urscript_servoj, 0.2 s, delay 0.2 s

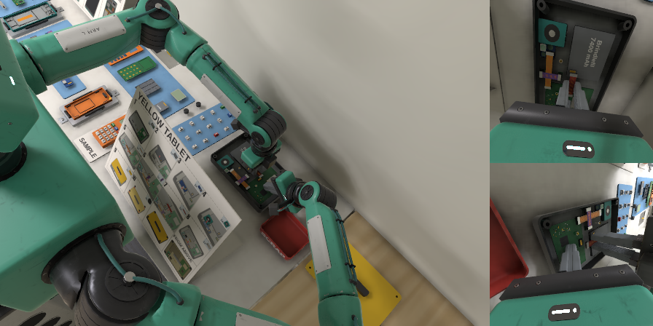R joints 63 56 -85 103 106 -50 32, 539 -175 20, -1 66 -75, 0 75 66, 0. L joints 88 1 -106 82 90 -73 -8, 541 -115 39, -1 -1 -100, 100 1 -1, 11. Torso joints 613. Base. Camera 113 -390 948, 40 30 -87, 74 -66 11
servoj([1.1065, 0.9707, -1.4789, 1.7968, 1.8551, -0.8697, 0.5629]) # right
rq_move(255) # right
servoj([1.5296, 0.0132, -1.8511, 1.4334, 1.5737, -1.2800, -0.1408]) # left
rq_move(230) # left
set_torso([0.613])
set_base([0.000, 0.000, 0.0000])

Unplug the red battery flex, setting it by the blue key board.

servoj([1.1049, 0.9625, -1.4919, 1.7879, 1.8342, -0.8696, 0.5754]) # right
servoj([1.5846, 0.0916, -1.8353, 1.5012, 1.6082, -1.3024, -0.0931]) # left
rq_move(255) # left
set_torso([0.610])
set_base([0.000, 0.000, 0.0005])
